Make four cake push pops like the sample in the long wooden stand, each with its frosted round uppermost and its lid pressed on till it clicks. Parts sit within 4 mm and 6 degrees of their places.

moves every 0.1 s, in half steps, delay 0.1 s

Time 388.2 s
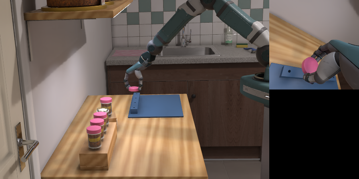C516 R496628728500600500413500548047t515516624i522578625m504577625e583520683

R461470395498480500500
R461470395498482500500
R461470397500482500500
R463472403500482500500
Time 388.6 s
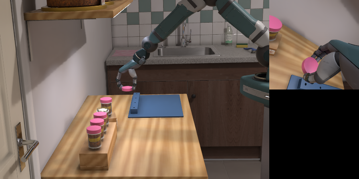C516 R488622705500600500406500535047t515516624i522577625m504577625e582516673

R467476410500484500500
R469484416500484500500
R469494416500486500500
R465498408498484500500
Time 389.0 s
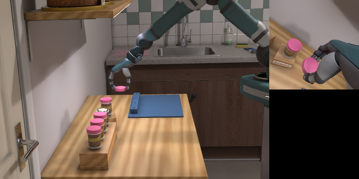C516 R480616686500600501402500522047t515516624i522577625m504577625e581515666

R463500399500482500500
R460500393500482500500
R460502391500482500500
R460502393500482500500
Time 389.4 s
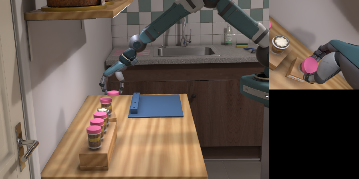C516 R473616665500600500400500509047t515516624i522577625m504577625e577518658

R463506399500484500500
R471506416500486502500
R479506438500490502500
R489502464
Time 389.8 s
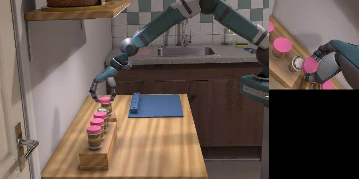C516 R465617644500600501400500497047t515516624i522577625m504577625e572523651

hold
hold
hold
R500502500500500500500
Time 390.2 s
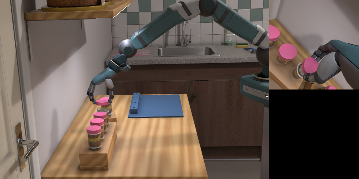C516 R464618640500600500400500495047t515516624i522577625m504577625e571525649

R500504500
R500508500
R500512500t502508499i499495499m501497499
R500512500
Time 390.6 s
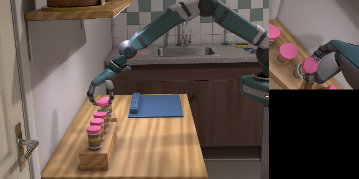C516 R464619640500600500400500495047t515516624i522577625m504577625e571525649

R500510500
R500510500
R500510500
R500510500
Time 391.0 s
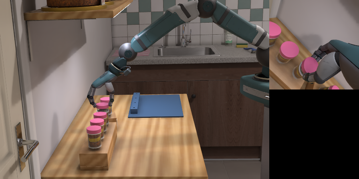C516 R464621640500600500400500495047t516515624i521578625m505577625e570526649

R500512500t499508499i499495500
R500512500
R500512500
R500512500
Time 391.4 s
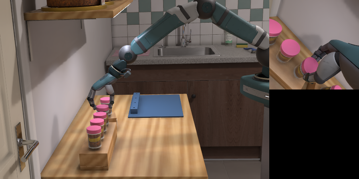C516 R464624640500600500400500495047t515515624i520578625m505577625e569527649

hold
hold
hold
Rt500504500i500497500m500498500
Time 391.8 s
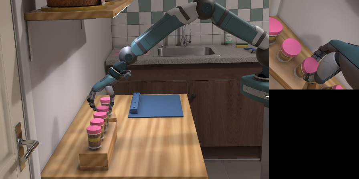C516 R464625640500600500400500495047t515515624i520578625m505577625e569528649

Rt500501500i500499500m500499500
Rt500498500i500502500m500502500
Rt500498500i500503500m500503500
Rt500498500
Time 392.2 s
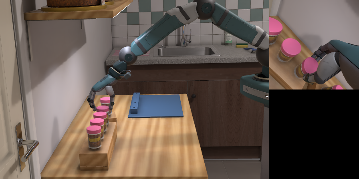C516 R464625640500600500400500495050t515514624i521579625m504578625e569528649

hold
R500492500
R502476498
R504472498t500512500i501489500m500489500
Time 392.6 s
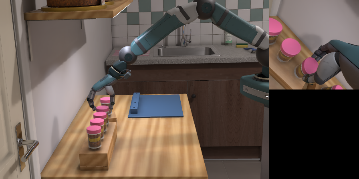C516 R464624640500600500400500495053t515513624i521581626m504580625e569528649

Rt500513500i500488500m500488500
R500496500t500508500i500492500m500492500
Rt500504499i500498499m500499499
Rt500501500i500498500m500498500
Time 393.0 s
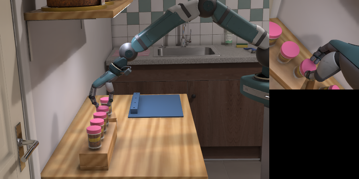C516 R464621639500600500400500494032t515523624i521570626m504570625e570526649

Ri500497500m500499500
Rt500504500i500495500m500497500
Rt500502500i500499500
Rt500503500i500498500
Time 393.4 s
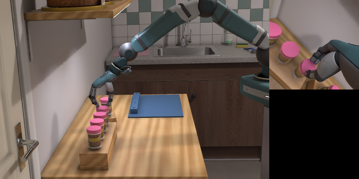C516 R464621639500600500400500494027t515525624i521567625m504569625e570526649

Rt500500501i500501500
hold
Rt500499500
hold
R500502500
R500506500
R500510500
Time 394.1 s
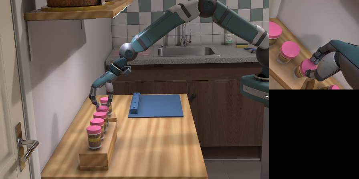C516 R464621639500600500400500494027t515526624i521568625m504568625e570526649

R500510500
R502514500
R502518500
R502520502
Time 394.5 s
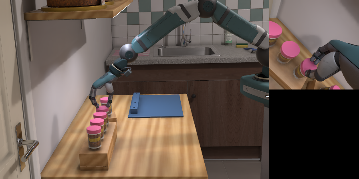C516 R464622639499600500400499495027t515525624i521568625m504568625e570526649

R502526502
R502530502t500501500m499500501
R502532502
R502536502
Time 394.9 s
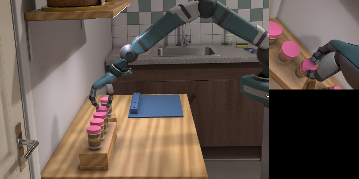C516 R464622639498600500400498495027t515525624i521568625m504568625e569527648

R496504500500500500500m500501501
Ri501501501
Rt501501500
Rt501502500
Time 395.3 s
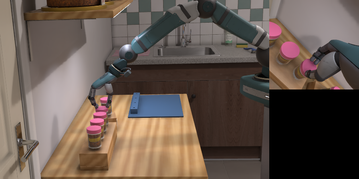C516 R463622639498600500400498495029t515525624i521568626m504568626e570526648

Rt501502500i500499499
hold
R502494500t501491500i499510499m500511499
R506472500t501475500i500523500m500522499
R522448502t500471499i500525500m500526499
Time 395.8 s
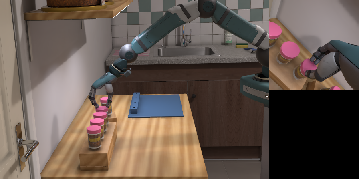C516 R464622639498600500400498495030t515524625i521569625m504570626e570526649

R550436503t500481499m500517500
R572440503
R586454503
R592464503t500501500
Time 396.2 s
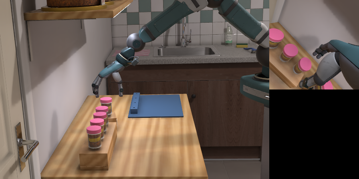C516 R473609640497600500400497495080t516499624i521594625m504594625e580515649

R594466503
R586470503
R566478503
R542486501
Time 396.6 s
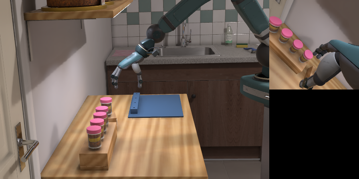C516 R493602640497600500400497495080t515499624i521594625m504595625e597502650

R518494500
R504500500
hold
hold
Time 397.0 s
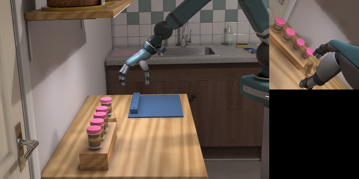C516 R498600641498600500400498494080t515499624i521594625m504595625e602500650

hold
hold
hold
hold
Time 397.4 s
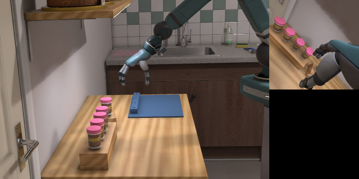C516 R498600641498600500400498495080t515499624i521594625m504595625e602500650

hold
hold
hold
hold
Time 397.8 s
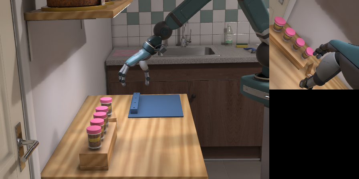C516 R498600641498600500400498495080t515499624i521594625m504595625e602500650

done
